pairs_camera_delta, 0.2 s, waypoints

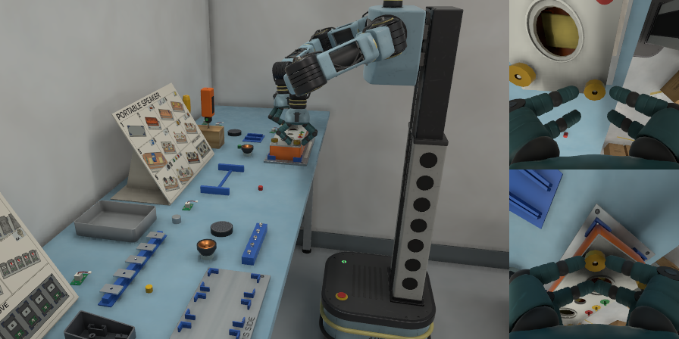R 125 -168 1785, 6 96 27, 91 -16 37, 21, tips 19 -17 109, 19 20 109, -19 7 109, -19 -7 109. L 145 -81 1568, -1 97 26, 99 4 -13, 35, tips 19 25 110, 19 -25 110, -19 -25 109, -19 25 110. Base. Camera 597, -1 -92 -39

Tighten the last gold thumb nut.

R: position x=+0 y=+0 z=+0 grip=-17 thumb thumb_x=+0 thumb_y=+6 thumb_z=-5 index index_x=+0 index_y=-12 index_z=-8 middle middle_x=+0 middle_y=-9 middle_z=-8 ring ring_x=+0 ring_y=+9 ring_z=-8 | L: position x=+13 y=+0 z=+2 rotation rx=-0.5 ry=-34.3 rz=-13.9 grip=+1 thumb thumb_x=+0 thumb_y=+0 thumb_z=+0 index index_x=+0 index_y=+0 index_z=+0 middle middle_x=+0 middle_y=+1 middle_z=+0 ring ring_x=+0 ring_y=+0 ring_z=+0 | base forward=+0 left=+0 turn_left=+0.0
